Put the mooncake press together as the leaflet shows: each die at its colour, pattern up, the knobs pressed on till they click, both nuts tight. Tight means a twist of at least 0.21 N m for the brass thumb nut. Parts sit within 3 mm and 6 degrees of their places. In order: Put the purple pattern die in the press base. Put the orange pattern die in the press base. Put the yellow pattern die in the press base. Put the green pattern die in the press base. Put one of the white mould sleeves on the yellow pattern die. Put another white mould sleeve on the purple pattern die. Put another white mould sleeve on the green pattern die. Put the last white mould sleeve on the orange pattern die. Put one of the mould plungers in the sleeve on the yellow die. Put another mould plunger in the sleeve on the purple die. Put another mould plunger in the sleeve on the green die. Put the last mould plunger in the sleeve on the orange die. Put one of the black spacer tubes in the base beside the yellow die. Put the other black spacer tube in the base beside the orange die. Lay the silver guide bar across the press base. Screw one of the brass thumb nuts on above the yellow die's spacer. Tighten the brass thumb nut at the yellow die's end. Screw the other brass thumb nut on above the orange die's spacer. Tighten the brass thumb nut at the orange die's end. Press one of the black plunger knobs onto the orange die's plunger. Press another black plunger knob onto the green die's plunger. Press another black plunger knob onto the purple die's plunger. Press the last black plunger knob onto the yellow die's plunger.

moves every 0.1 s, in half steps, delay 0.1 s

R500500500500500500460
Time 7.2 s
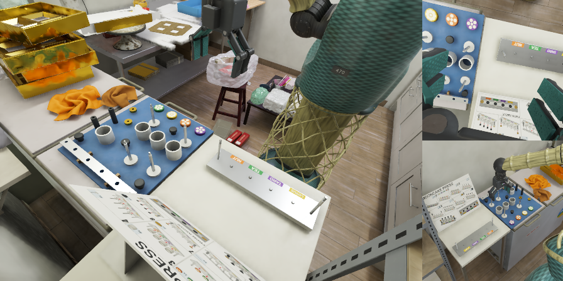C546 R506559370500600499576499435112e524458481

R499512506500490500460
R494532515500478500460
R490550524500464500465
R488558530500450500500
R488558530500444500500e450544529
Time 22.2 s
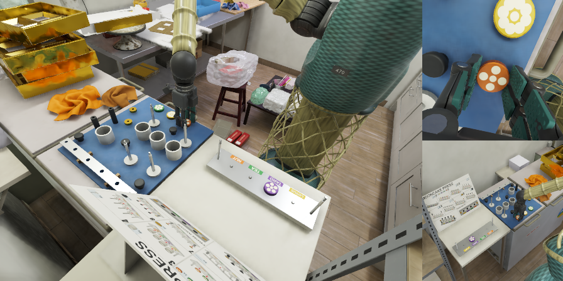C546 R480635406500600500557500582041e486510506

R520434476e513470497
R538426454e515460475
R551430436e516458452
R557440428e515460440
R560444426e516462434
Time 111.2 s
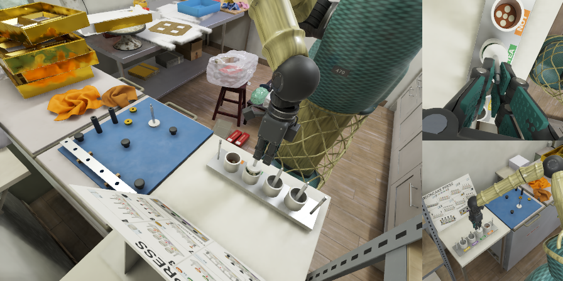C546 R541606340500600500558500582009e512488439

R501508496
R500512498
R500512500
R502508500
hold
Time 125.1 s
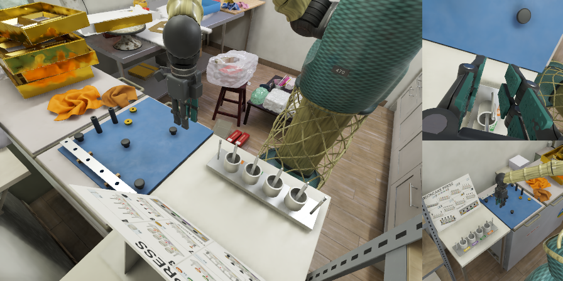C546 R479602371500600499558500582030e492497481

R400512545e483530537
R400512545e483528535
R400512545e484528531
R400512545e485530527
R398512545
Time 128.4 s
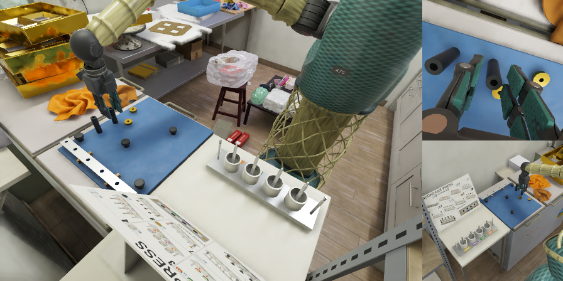C546 R411624403500600500558500582036e480524491

hold
hold
hold
R500494500
R500476500
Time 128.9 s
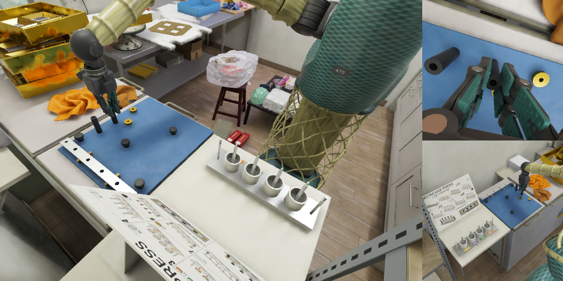C546 R411624403500600500558500582016e480524492

R505454497
R524436487
R548430475
R571444462e513462507
R588466454e511468499
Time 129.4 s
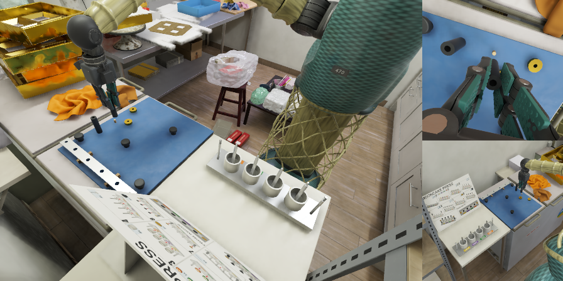C546 R417610400500600499558501582016e483516494

R595478449e512468493
R596478448e514466487
R595478449500500500500e512470484
R595478449e513470481
R595478449e514470477
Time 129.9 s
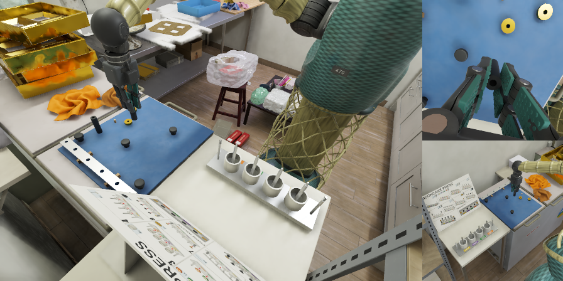C546 R442604386499600500558501582016e487507491

R595478449e515470473
R595480449e515470467
R595478449e515472465
R595476449e517472463
R595478449e520472460
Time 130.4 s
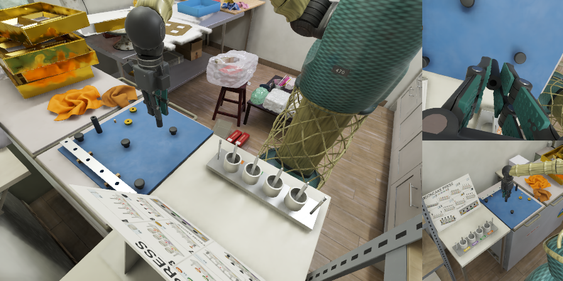C546 R468599373499600500558501582016e491498482

R593480449e521472456
R593480449e522472454
R595478449e524472452
R595478449e527472451
R595478449e527474449
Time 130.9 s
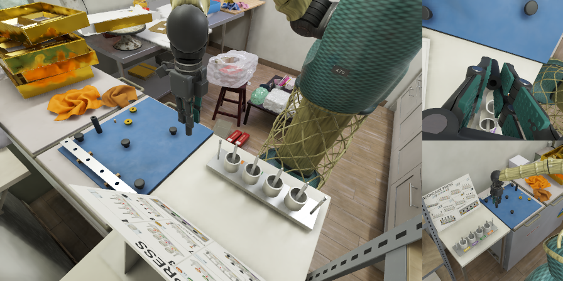C546 R493593359500600500557500582016e498490469

R595478449e530476448
R593480449e532476446
R593478449e534478445
R595478449e537478443
R595480449e539480444
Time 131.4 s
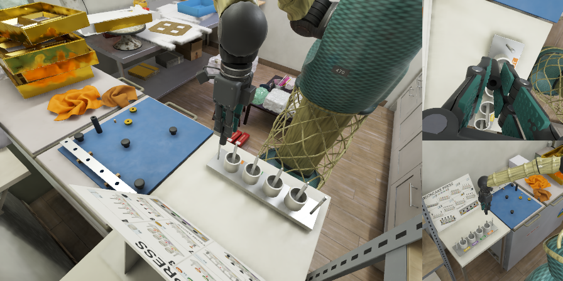C546 R518588346500600500558500582016e507483454

R595486449e540482440
R593492449e540488438
R595496449e543490436
R595498449e545492435
R595498449e547494435
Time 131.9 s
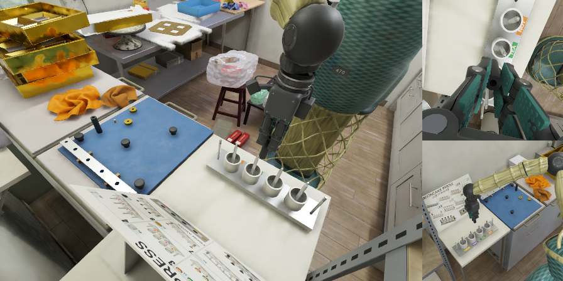C546 R544585332500600500557500582016e519479437

R597500450e549498436
R595500449e553498437
R593502449e553502437
R591516450e553508435
R581532456e549516436
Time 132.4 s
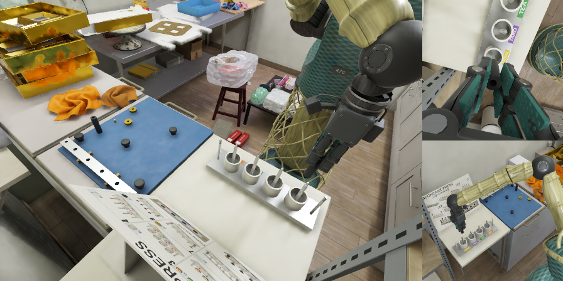C546 R570585318500600500557500582016e534480420

R554546472e529522451
R524550487e510522469
R504532499e501514486
R500510502e499504496
hold
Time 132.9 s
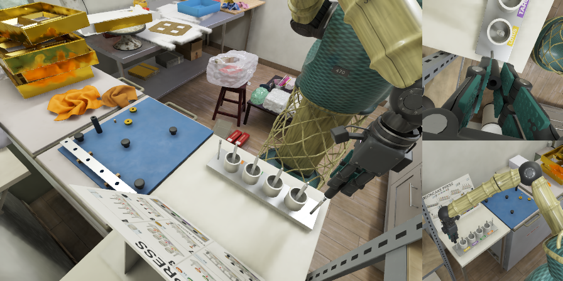C546 R579596313500600500557500582016e538484412

hold
hold
hold
R498500501
hold
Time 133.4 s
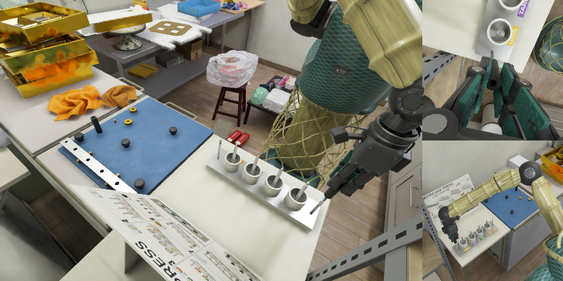C546 R579595313500600500557500582016e537484412

hold
R500500500
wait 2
R500504500
R500508498
R500512498
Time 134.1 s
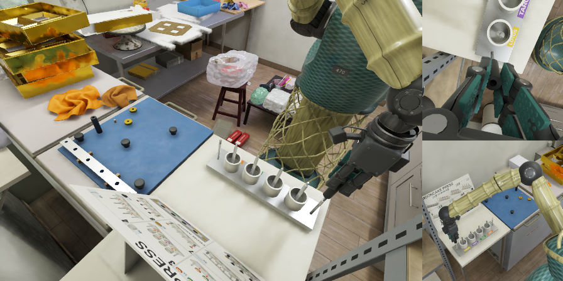C546 R579596313500600500557500582016e537484412

R500514500
hold
hold
hold
hold
R500518500
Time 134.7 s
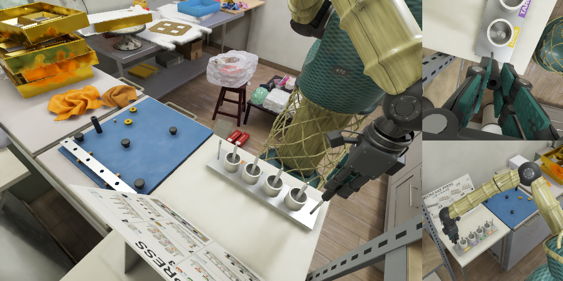C546 R579598313500600500557500582016e537485411

R500538500
R500556500e499526479
R502562500e498530477
R502566500e500532475
R502562500e501530478
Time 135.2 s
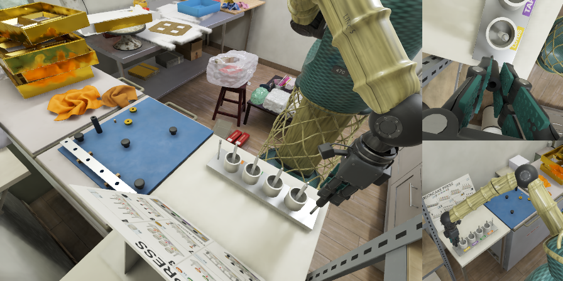C546 R579610313500600500557500582015e537491406

R500552500e501526480
R500540500e502518484
R502522500e502510490
Re501504496
hold
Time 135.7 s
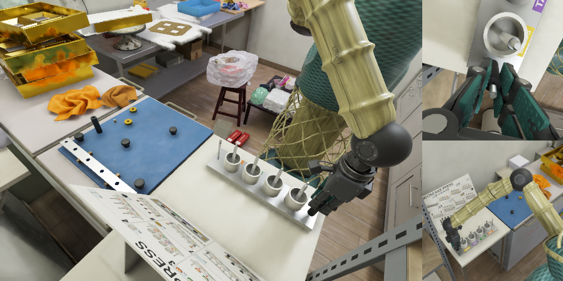C546 R579621313500600500557500582015e537495403

hold
R500500500
hold
R500500500500500500525
hold
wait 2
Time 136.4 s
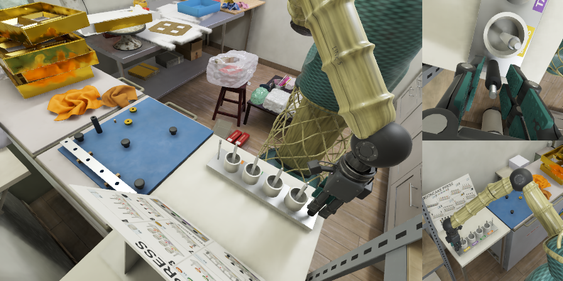C546 R579621313500600500557500582040e537495403

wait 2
R500488500
R500468500
R498440501
R493414504e493462535
R474406512e482462547
